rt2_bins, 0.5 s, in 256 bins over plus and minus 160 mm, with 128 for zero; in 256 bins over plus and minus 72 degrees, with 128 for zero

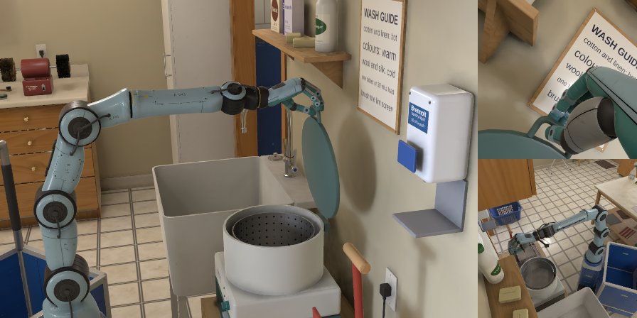R 767 583 738, 53 54 -65, 46 46 76, 2, tips 18 46 148, 25 65 149, 4 66 149, -15 66 145, -33 64 130. Camera 1566 -1028 1210, -52 78 -33, 84 55 -3

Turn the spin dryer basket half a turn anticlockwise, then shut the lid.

0 64 64 99 124 132 127 255 128 128 128 128 128 128 128 128 128 128 128 128 128 128 128
